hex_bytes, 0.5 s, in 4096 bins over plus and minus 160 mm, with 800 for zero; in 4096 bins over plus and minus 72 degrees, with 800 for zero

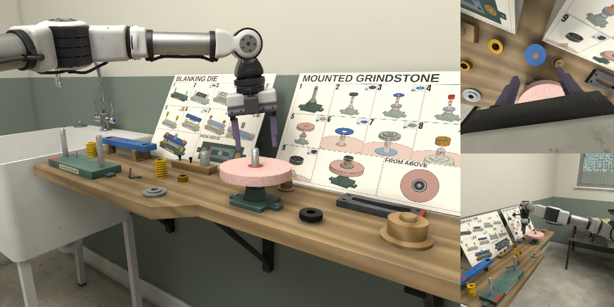R 58 168 794, 11 99 4, 99 -10 -8, 74. Base. Camera 277, 0 23 97, 100 2 0

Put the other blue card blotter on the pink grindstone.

8DF80FA5686B7B684353D800800800
